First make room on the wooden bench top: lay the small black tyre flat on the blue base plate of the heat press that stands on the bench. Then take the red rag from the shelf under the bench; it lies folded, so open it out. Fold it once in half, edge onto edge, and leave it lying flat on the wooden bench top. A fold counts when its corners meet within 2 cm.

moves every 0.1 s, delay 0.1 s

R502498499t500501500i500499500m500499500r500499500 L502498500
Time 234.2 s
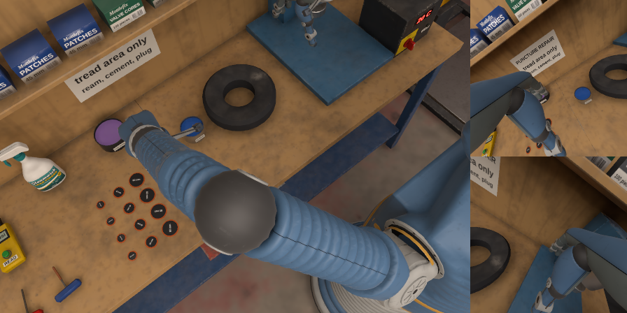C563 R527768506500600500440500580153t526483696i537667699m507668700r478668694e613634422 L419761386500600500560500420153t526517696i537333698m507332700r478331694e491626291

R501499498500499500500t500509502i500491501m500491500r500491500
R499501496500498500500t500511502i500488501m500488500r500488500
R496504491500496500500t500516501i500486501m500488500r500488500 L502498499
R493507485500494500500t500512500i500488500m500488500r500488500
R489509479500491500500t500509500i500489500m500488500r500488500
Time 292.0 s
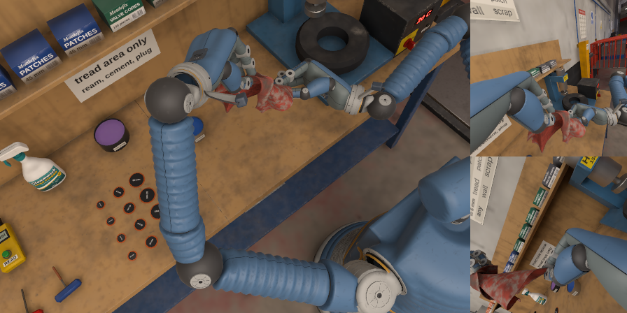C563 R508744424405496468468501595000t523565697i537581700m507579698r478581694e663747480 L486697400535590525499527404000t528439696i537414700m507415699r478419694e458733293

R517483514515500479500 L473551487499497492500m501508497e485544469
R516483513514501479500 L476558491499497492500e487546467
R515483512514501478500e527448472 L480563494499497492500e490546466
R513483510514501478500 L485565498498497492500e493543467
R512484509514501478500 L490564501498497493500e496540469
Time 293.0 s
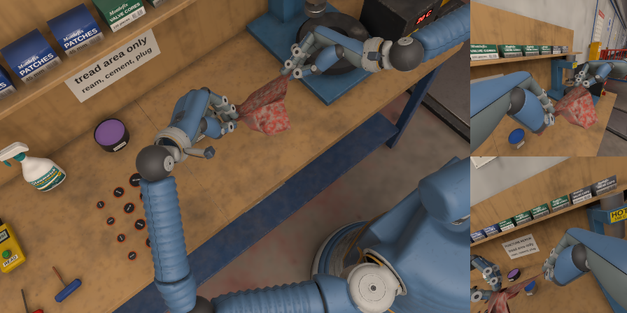C563 R518736434425563480463484592000t522566697i537581700m507579698r478581694e683703456 L474745399553580527514524404000t528439696i537415700m507414701r478419694e451767265

R505485504514500479500 L513540517499496493500
R504485503514501480500 L514535517499496493500e500515496
R502486502514500480500 L515531517499496493500e499515501
R501487501515500480500 L516527517499497493500e499512502
R499487501515500480500 L516524517499497493500e499510502
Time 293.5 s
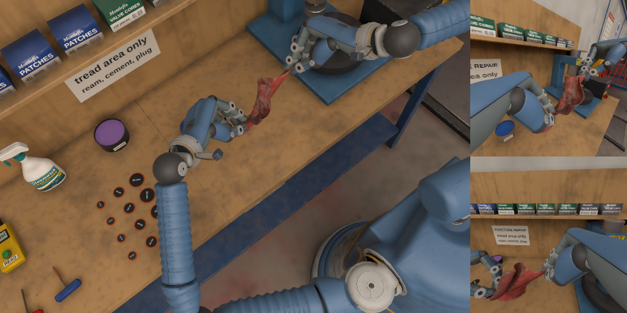C563 R520733436446584493458480588000t522566697i537580700m507580698r478581694e676694447 L479759405560575529520521404000t528440697i537414700m507415700r478419694e452772262

R499487500515501480500 L516521516499497493500e499510502
R498487500515501480500 L515519515500496493500t501480493
R497488499514500481500 L514516513500496493500t500488496i500507497m501501498r500494500
R497489498513500482500 L513513512500496493500t498496499i500500499m500496499r500491500
R497491498510500486500 L511510510500497494500t498511501i500485501m500482501r500480500
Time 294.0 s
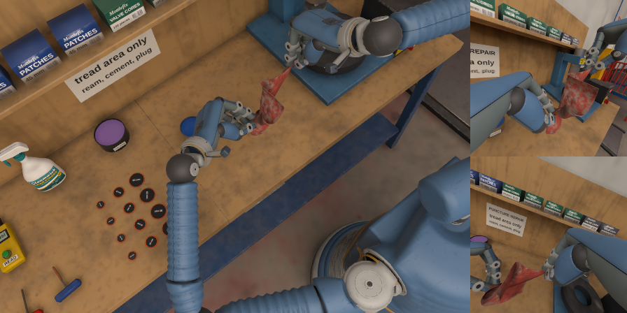C563 R520730437473596511451477584000t522566697i537580700m507580698r478581694e662686434 L485768412566568531527518405000t529439696i537414700m507417699r478418694e452776262

R499494498508500490500 L508506508500497495500t499507502i500492500m500490501r500491500
R500496499505500494500 L505503504500498496500t499515502i500485500m500487501r500489500
L503500502500498497500t500505501i500496500m500497500r500497500
L500500498500499497500t500511500i500489500m500489500r500489500
L496501496499498497500t500510500i500491500m500489500r500489500
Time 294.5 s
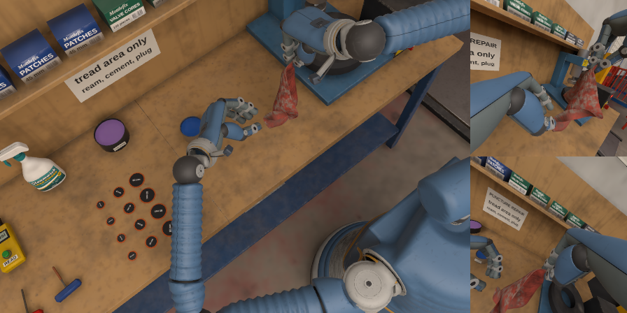C563 R520727437488597521448476582000t522566697i537580700m507580698r478581694e653683427 L488771415570563533531515406025t526451698i537399700m507400699r478400694e452777261

L490505493499498495500t500509500
R501499500 L484509489499497493500i500496500
L480512486500496491500
L478513485500496491500
L482511487500497493500
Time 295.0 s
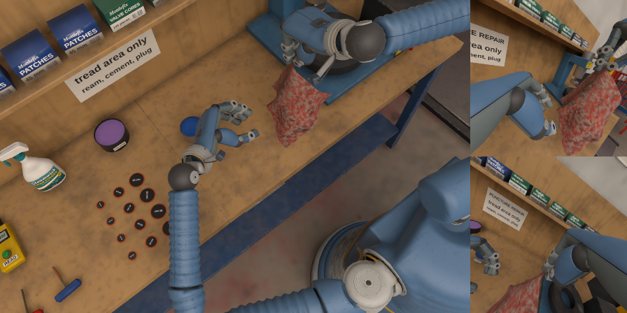C563 R520728437487597521448476582000t522566697i537580700m507580698r478581694e653683427 L484774412573558535535512407044t526460698i537390700m507390699r478389694e453778256

L487508490499498495500
L494504494
hold
hold
L501498500
